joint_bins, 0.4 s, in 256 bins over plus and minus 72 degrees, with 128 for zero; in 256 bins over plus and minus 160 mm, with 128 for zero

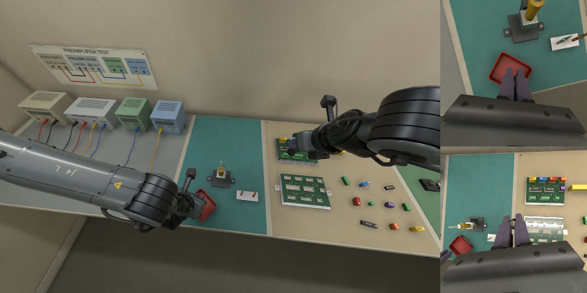R joints 137 41 -126 117 -56 2 -28, 547 -193 270, 51 10 -85, 20 -98 0, 11. L joints 112 32 -119 137 -60 -25 -13, 400 101 102, 42 -16 -89, -37 -93 0, 8. Torso joints 472. Camera 232 8 665, 58 6 -81, 11 -99 0

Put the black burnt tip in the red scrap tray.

128 128 128 128 128 128 128 0 125 127 125 125 131 128 125 0 127
